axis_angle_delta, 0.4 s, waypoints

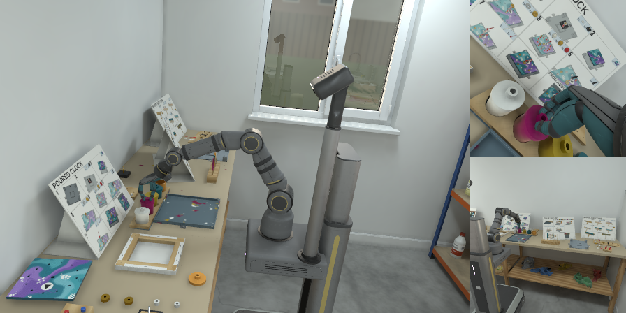R 603 1 904, 0 1 -100, 100 0 0, 12, tips 13 25 105, 18 50 106, 4 49 105. Base. Camera 228 1388 1625, 2 -94 -34, -99 -6 9

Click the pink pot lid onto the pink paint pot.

position: 0.0 -0.1 -0.5; rotation: 0.75 -0.66 0.00 0.5; gripper: 0.0; thumb: 0.2 1.2 -0.3; index: -0.1 -1.0 -0.3; middle: 0.0 -0.3 -0.1
